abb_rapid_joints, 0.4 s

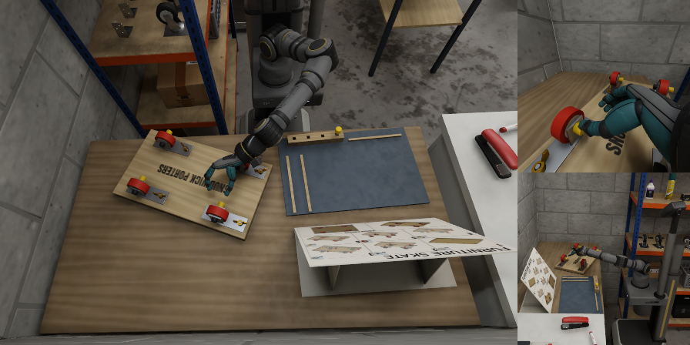R joints -42 64 -82 83 25 35 101, 630 -186 99, 67 -23 -71, -24 -97 9, 41, tips 29 14 104, 20 67 105, 5 68 106. Torso joints 411. Base. Camera 972 -34 890, -44 -4 -90, 1 100 -5
MoveAbsJ [-41.5,64.3,-81.8,83.0,24.8,35.1,101.1], vmax, fine, tool0;
g_MoveTo 41.3;
Set_thumb [29.5,13.7,103.7];
Set_index [19.9,67.3,105.2];
Set_middle [5.2,68.0,105.7];
Set_torso [411.3];
Set_base [0.0,0.0,0.0];

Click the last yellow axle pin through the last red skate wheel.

MoveAbsJ [-61.5,44.6,-82.6,95.1,11.8,41.2,71.2], vmax, fine, tool0;
g_MoveTo 43.8;
Set_thumb [13.2,11.4,104.9];
Set_index [19.9,67.6,105.2];
Set_middle [5.1,68.1,105.6];
